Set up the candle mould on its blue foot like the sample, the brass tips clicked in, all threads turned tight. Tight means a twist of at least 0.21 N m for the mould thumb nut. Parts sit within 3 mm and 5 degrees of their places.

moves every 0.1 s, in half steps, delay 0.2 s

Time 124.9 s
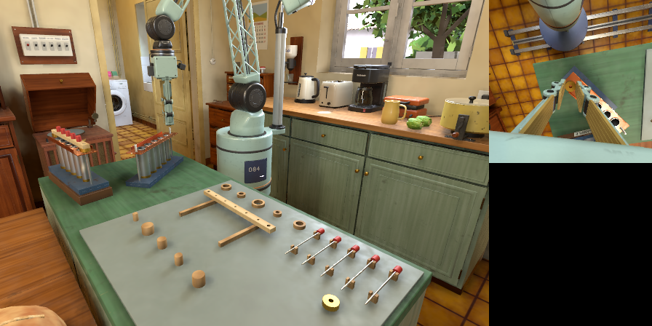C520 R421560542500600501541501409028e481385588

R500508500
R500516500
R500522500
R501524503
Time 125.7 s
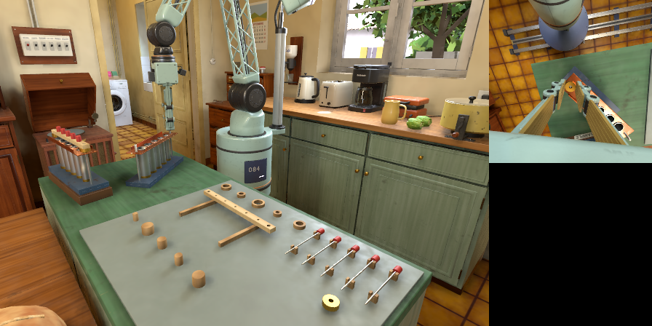C520 R421566542499600500541500409028e476386585

hold
hold
R498498499500534500500
R498498499498570499500
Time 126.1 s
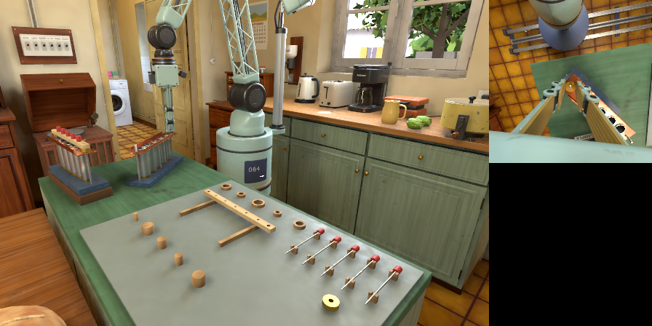C520 R421567542499600500541500409028e475386584

R499498497500584500500
R499498497500584500500
R499498497499584502500
R499498497497584501500
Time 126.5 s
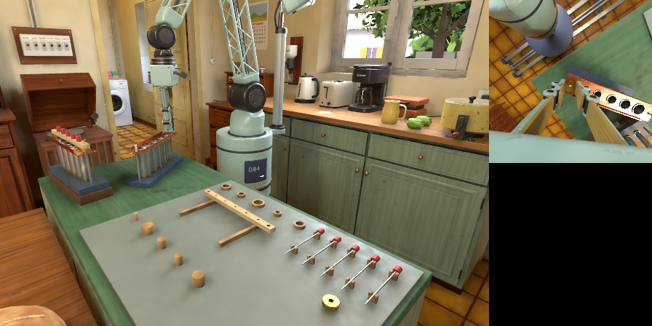C520 R421567542500600501487501401028e475386584

R499498497497584501500
R499498497497584501500
R499498497499584502500
R499498497497584501500
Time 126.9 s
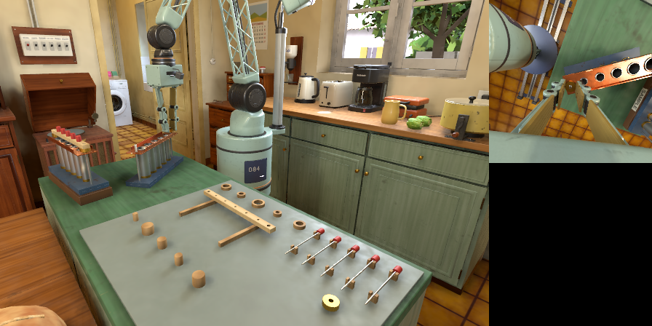C520 R421567542500600501431500427028e475386584

R499498497497584501500
R499498497497584501500
R499498497500584500500
R499498497499582502500
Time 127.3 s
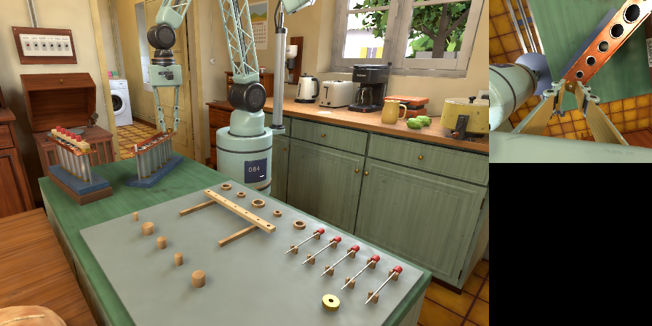C520 R421567542500600501401500488028e475386584

R499498497499582502500
R499498497497584501500
R499500497498584499500
R499500497497584501500
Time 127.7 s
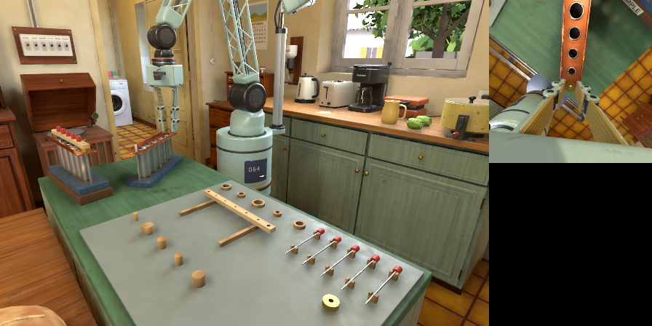C520 R421567542500600500409500540028e475386584

R499500497500582500500
R499500497498584499500
R499500497498584499500
R498500499499584502500
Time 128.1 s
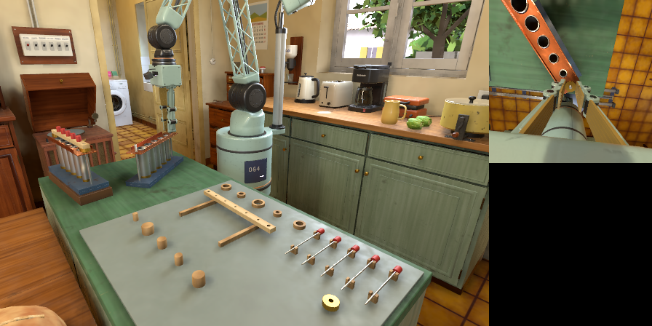C520 R421567542500600500456500590028e475386584

R499498497499584502500
R499498497497584501500
R499498497498584499500
R498498499498584499500
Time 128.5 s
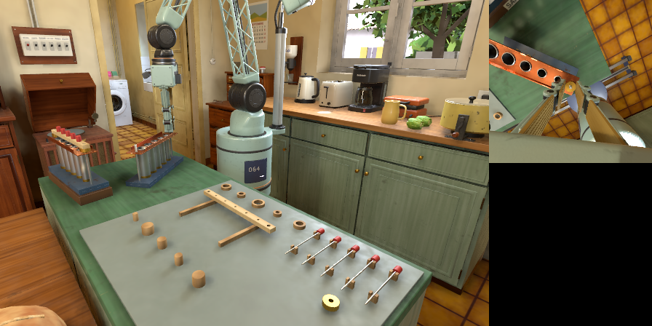C520 R421567542500600500508500600028e475386584

R498498499499584502500
R498498499499584502500
R499498497499582502500
R498498499497582501500
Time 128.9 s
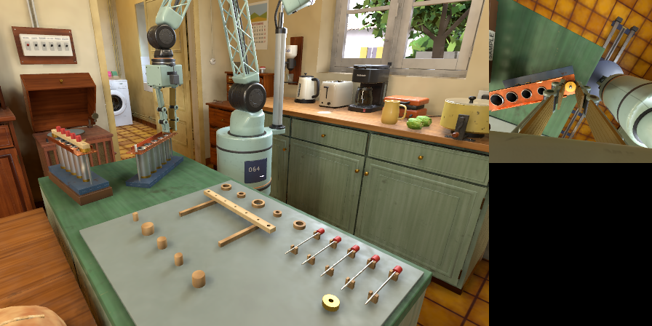C520 R421567542499600501565500576028e475386584

R498498499497582501500
R498498499497584501500
R499500497499584502500
R499500497500584500500
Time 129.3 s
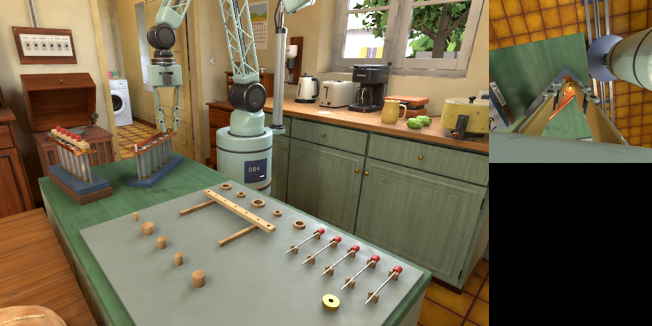C520 R421567542500600500597500525028e475386584

R498500499499582502500
R498500499499582502500
R498500499499584502500
R498500499500574500510
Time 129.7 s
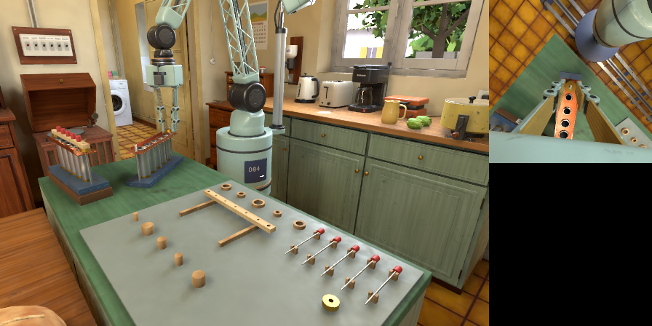C520 R421567542500600500594500465028e475386584

R499500497499542502508
R499500497499514502500
hold
R499498502500488500500
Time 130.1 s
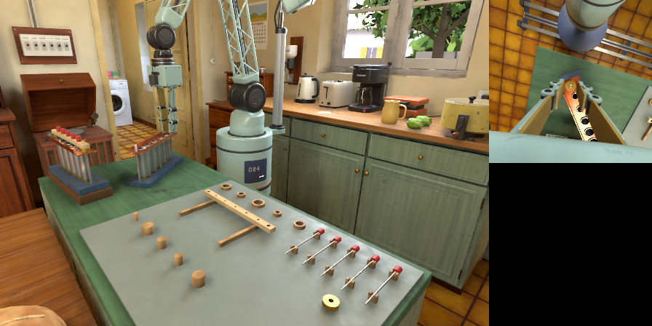C520 R421567542500600500576501435036e475386583

R500498500500458500500
R500496500500432500500
R500496500500420500500
R500496500500418500500
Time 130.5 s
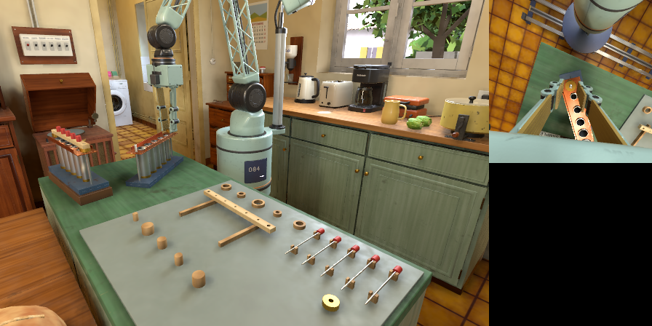C520 R421567542499600500591501457036e476386584

R500498500500418500500
R500498500500420500500
R500498500500420500500
R500500500502418501500
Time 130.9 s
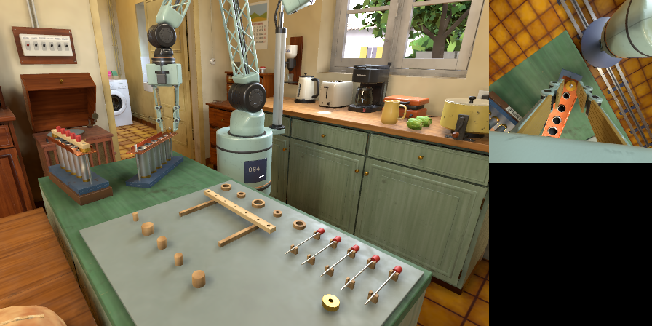C520 R421566542499600500597501524036e476386585

R500500500502418501500
R500500500501420498500
R500500500501420498500
R500500500500418500500
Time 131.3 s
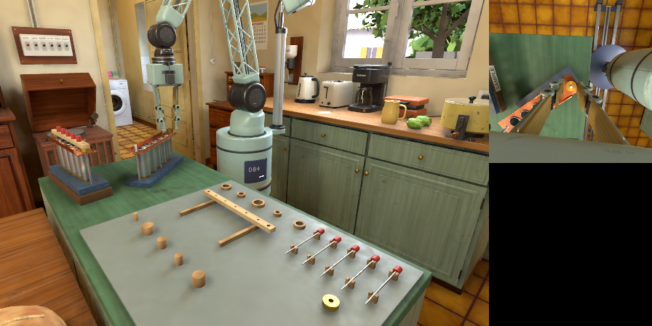C520 R421566542500600500572500570036e476386584

R500500500500418500500
R499500502500420500500
R500500500500420500500
R502500501500418500500
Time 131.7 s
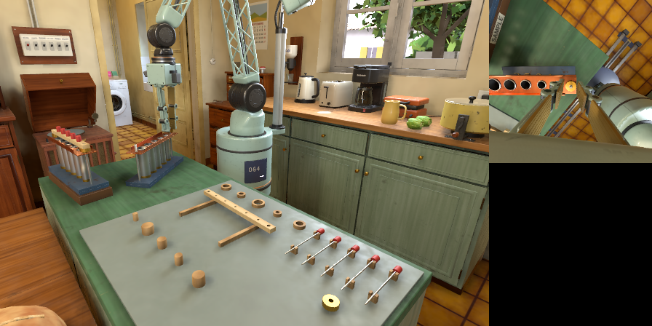C520 R421566542500600500519500598036e476386584

R500500500500420500500
R498500499500420500500
R500500500500418500500
R500500500502418501500
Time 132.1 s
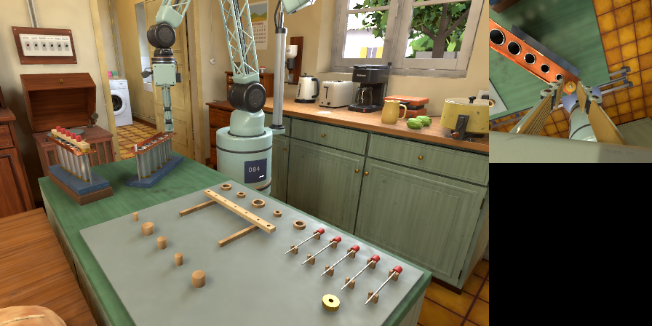C520 R421566542500600500460500592036e476386585

R500500500502420501500
R500500500500420500500
R500500500500420500500
R500500500500420500500
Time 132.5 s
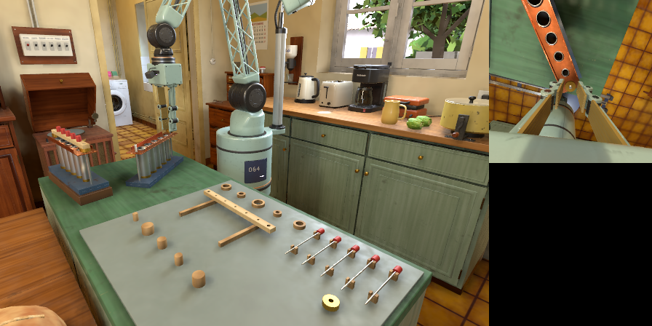C520 R421566542500600500415500553036e476386584

R500500500500420500500
R500500500500418500500
R500500500500418500500
R500500500500420500500
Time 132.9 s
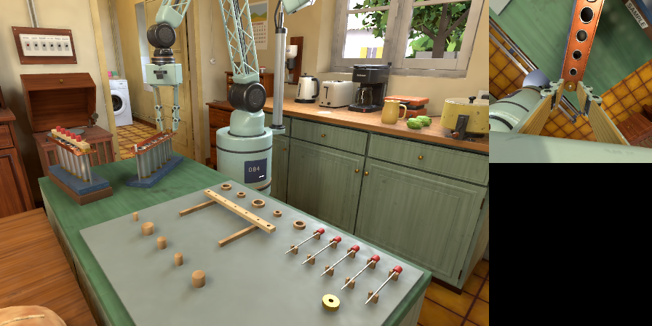C520 R421566542500600500400500495036e476386584

R500500500500420500500
R500500500500418500500
R500500500500420500500
R500500500500420500500
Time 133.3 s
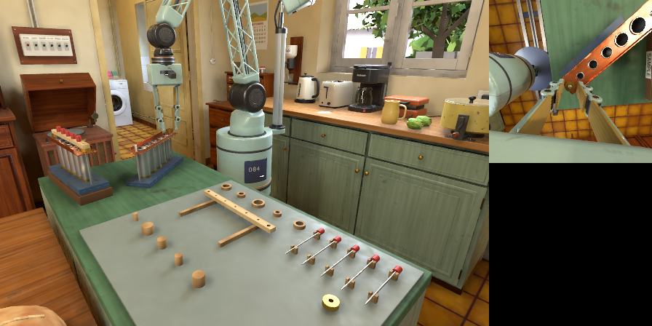C520 R421566542500600500420500440036e476386584

R500500500500420500500
R500500500500418500500
R500500500500420500500
R500500500500420500500
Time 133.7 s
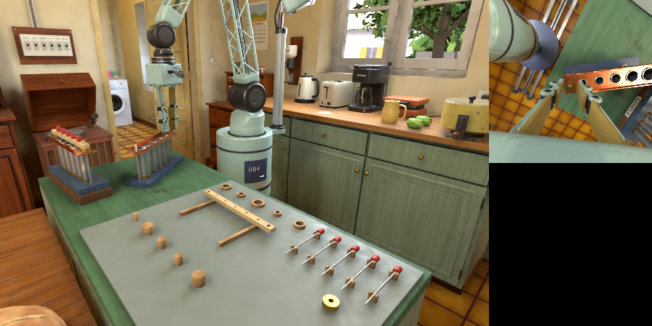C520 R421566542500600500469500405036e476386584

R500500500500418500500
R500500500500420500500
R500500500500430500500
R500500500500458500500
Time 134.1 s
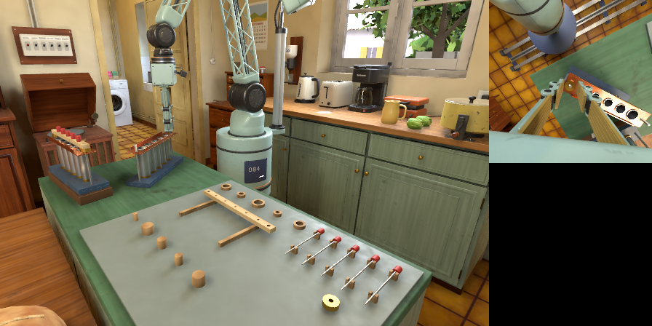C520 R421566542500600500528500404036e476386584

hold
hold
R500500500500502500488
hold
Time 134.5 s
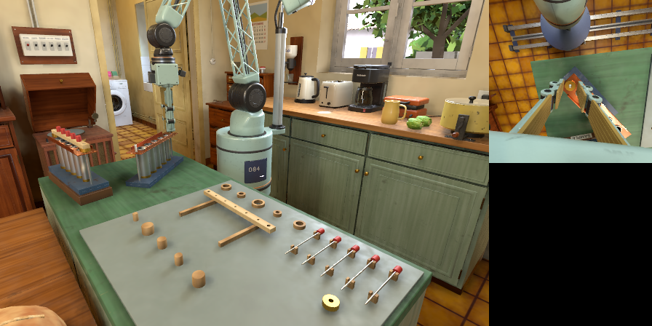C520 R421566542500600500545500411036e476386584

hold
R500500500500500500493
hold
hold
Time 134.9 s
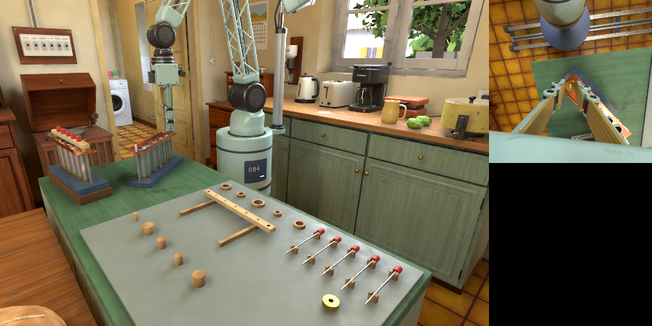C520 R421566542500600500545500411028e476386584

R501500498500534500500
R501500498500568500500
R501500498500582500500
R501500498500582500500
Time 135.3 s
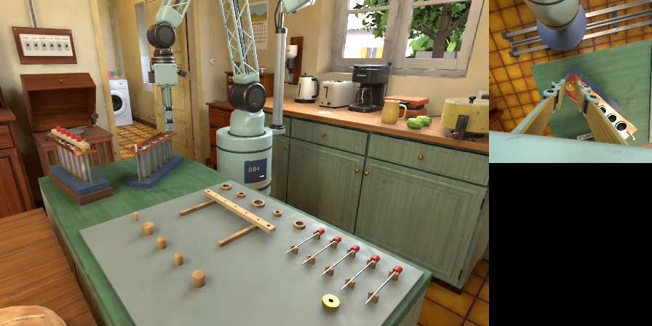C520 R421566542500600500523500403028e476386584

R501500498500582500500
R499500497500582500500
R499500497500582500500
R499500497500582500500
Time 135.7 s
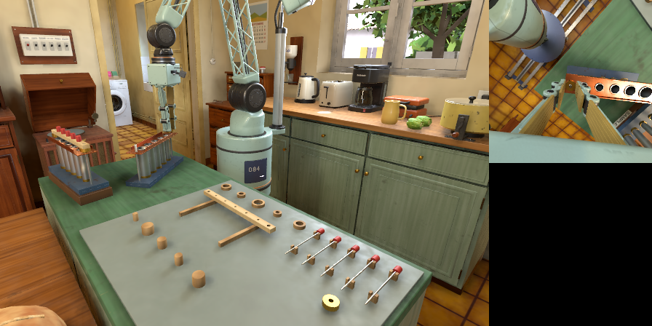C520 R421566542500600500463500407028e476386584

R499500497499582502500
R499500497499582502500
R499500497498582499500
R499500497498582499500
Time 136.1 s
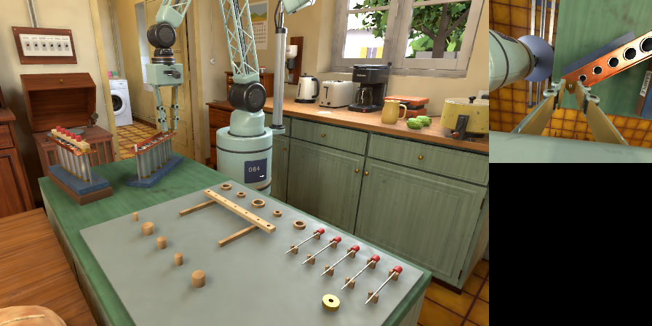C520 R421566542499600501413500450028e476386584

R499500497497584501500
R499500497499584502500
R499500497499582502500
R497500497499582502500
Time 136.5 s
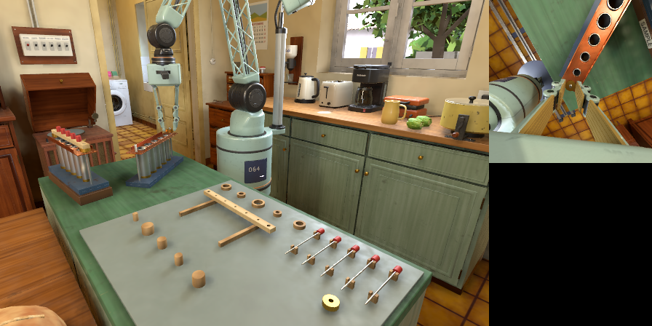C520 R421566542500600500400500501028e476386584

R497500497497582501500
R497500497497582501500
R497500497499582502500
R497500497500582500500
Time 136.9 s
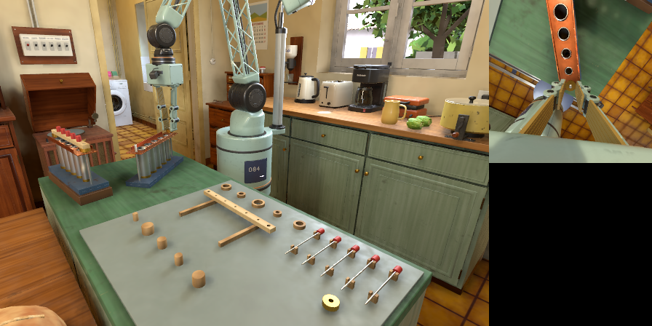C520 R421566542500600500423499564028e476386584

R497500497497582501500
R497500497497582501500
R497500497499584502500
R497500497500584500500
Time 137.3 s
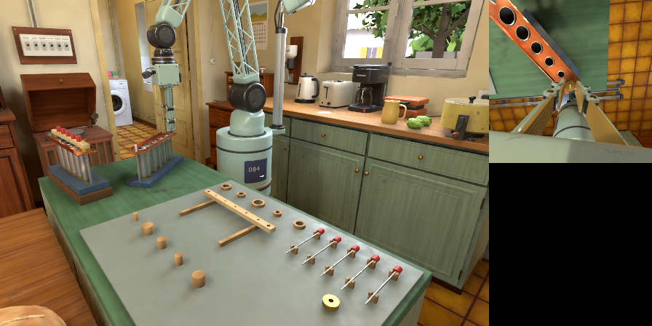C520 R421566542500600500465500594028e476386584

R496500498497582501500
R496500498497582501500
R496500498499582502500
R496500498499582502500
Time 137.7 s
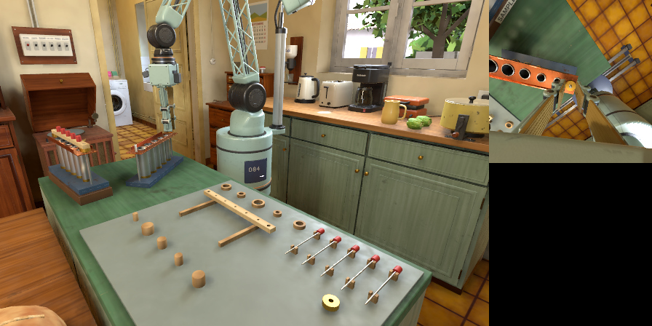C520 R421566542500600500525500597028e476386584

R496500498499582502500
R496500498499582502500
R498500499499584502500
R498500499499584502500
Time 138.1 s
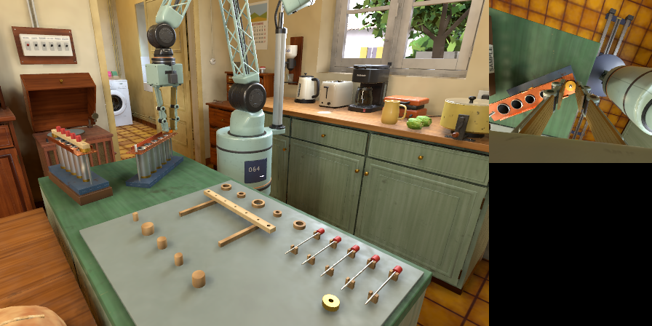C520 R421566542500600500575500566028e476386584

R498500499500582500500
R498500499499582502500
R498500499499582502500
R498500499499580502500
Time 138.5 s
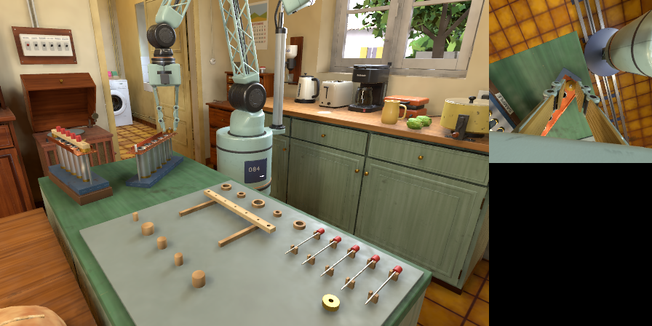C520 R421566542500600500599500510028e476386584

R498500499498580499500
R498500499499580502500
R498500499499576502510
R498500499500548500508
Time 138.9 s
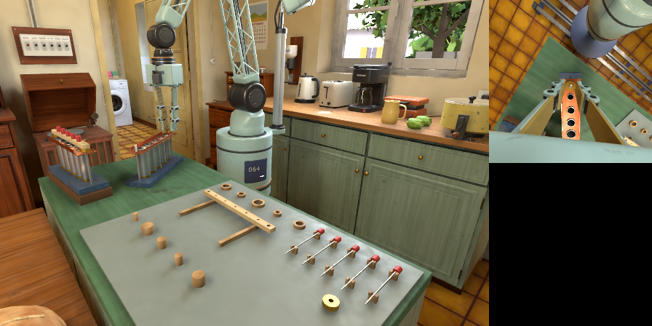C520 R421566542500600500588500452028e476386584

R498500499500518500500
hold
R502500501499494502500
R500500500500464500500
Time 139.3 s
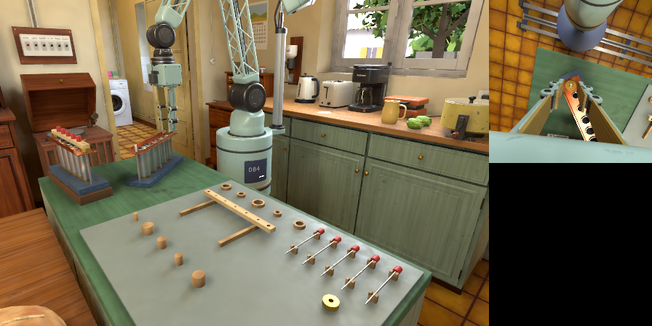C520 R421566542500600500575500434036e476386584

R500500500500434500500
R500500500500420500500
R502498501500418500500
R500498500500420500500
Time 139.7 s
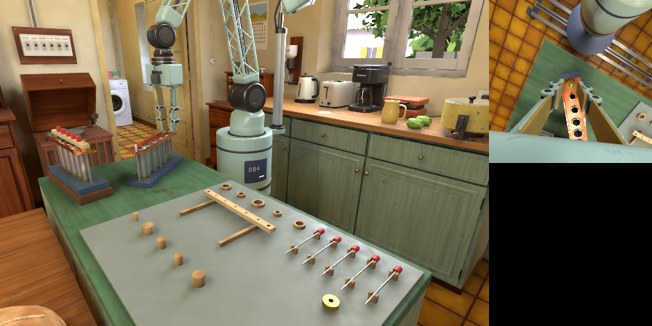C520 R421566542499600500595501469036e476386584

R500500500500420500500
R500500500500418500500
R500500500500418500500
R500500500500420500500
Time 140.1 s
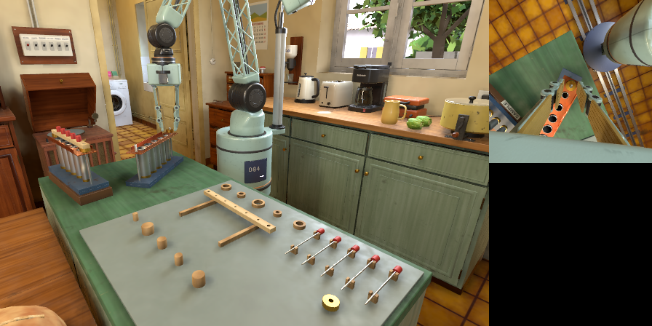C520 R421566542499600500594501535036e476386585

R500500500502420501500
R500500500502420501500
R500500500500420500500
R500500500500418500500
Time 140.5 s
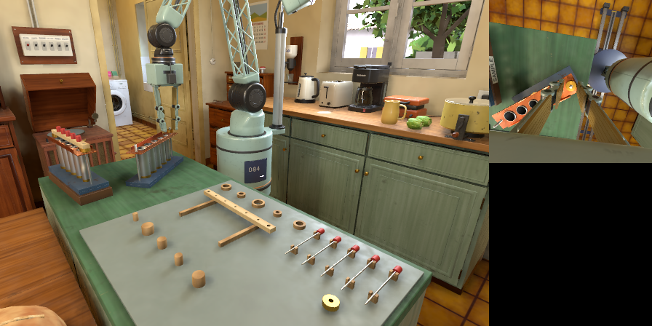C520 R421566542499600500563500577036e476386584

R500500500500420500500
R500500500500420500500
R500500500500420500500
R500500500502418501500
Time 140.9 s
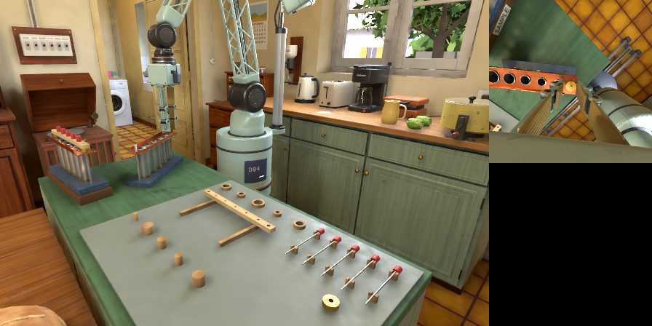C520 R421566542499600500509501600036e476386585

R500500500502418501500
R500500500500420500500
R500500500500420500500
R500500500500420500500
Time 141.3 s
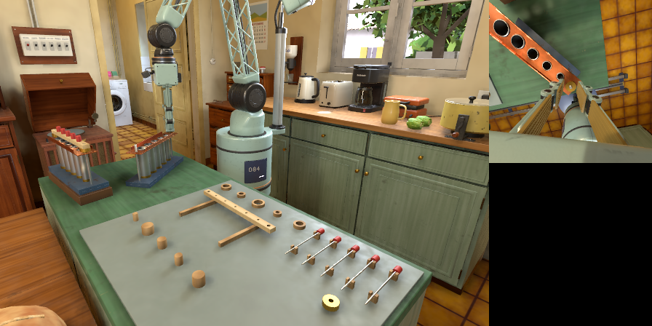C520 R421566542499600500444500583036e476386585

R500500500502418501500
R500500500502418501500
R500500500500420500500
R500500500501420498500
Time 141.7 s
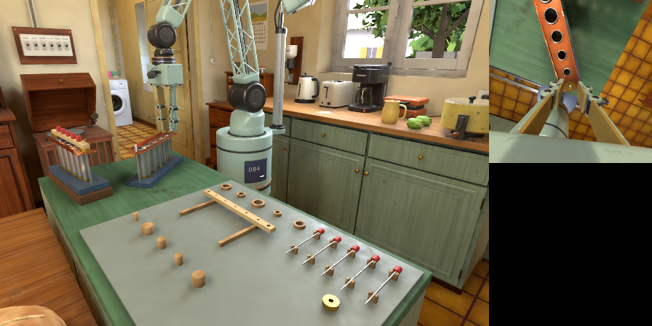C520 R421566542499600500407499536036e476386584

R500500500500418500500
R500502500500420500500
R499500502500420500500
R498500499500420500500
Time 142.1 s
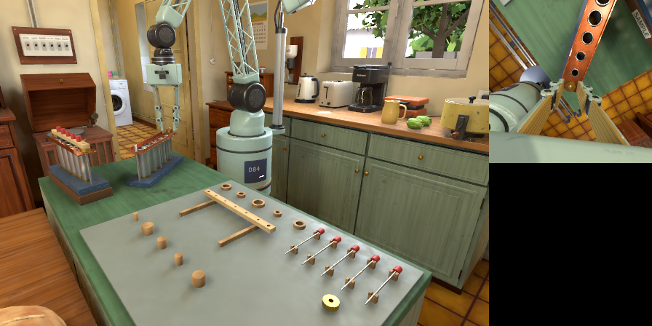C520 R421566542500600500401500484036e476386584

R500500500500418500500
R500500500502418501500
R500500500502418501500
R500500500500420500500
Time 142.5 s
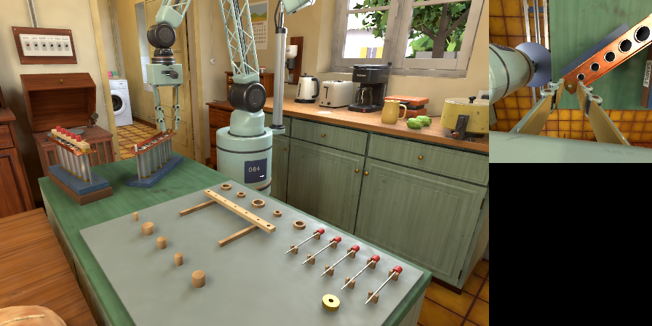C520 R421566542500600500427500431036e476386584

R500500500500420500500
R500500500500418500500
R500500500500420500500
R500500500500420500500
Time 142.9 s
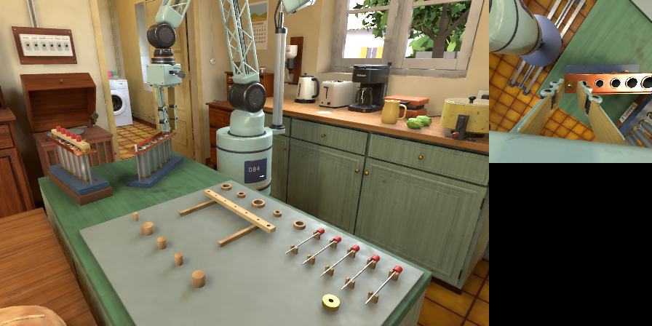C520 R421566542499600500480500402036e476386584

R500500500500420500500
R500500500500424500500
R500502500500452500500
hold
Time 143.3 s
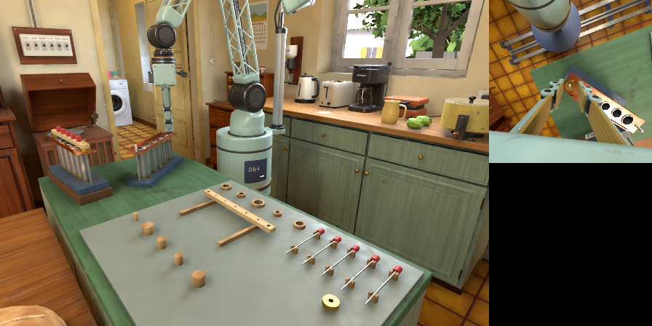C520 R421566542500600500537500407036e476386584

R500500500500498500500
R500498500500500500488
R500500500
hold
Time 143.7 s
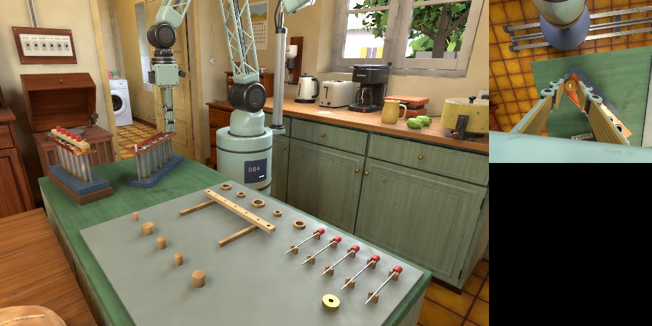C520 R421566542500600500545500410036e476386584

hold
hold
hold
R500500500500500500493
R500500500500500500504
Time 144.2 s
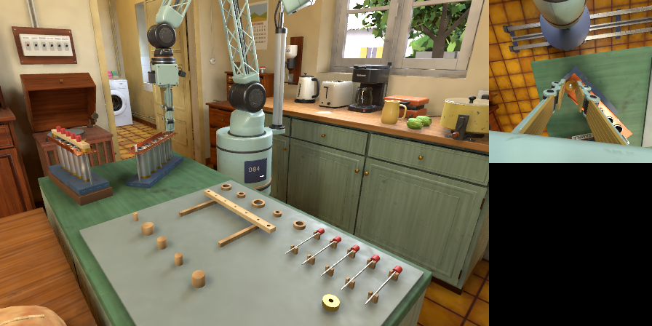C520 R421566542499600500544500410028e476386584

hold
hold
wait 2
R501500498500534500500
R501500498500568500500
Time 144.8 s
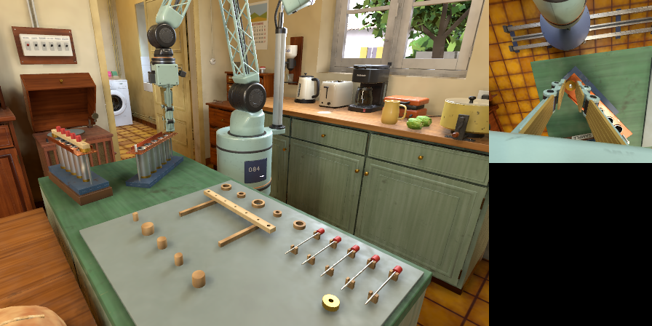C520 R421566542499600500544500410028e476386584

R501500498500582500500
R501500498500582500500
R501500498498582499500
R501500498498582499500
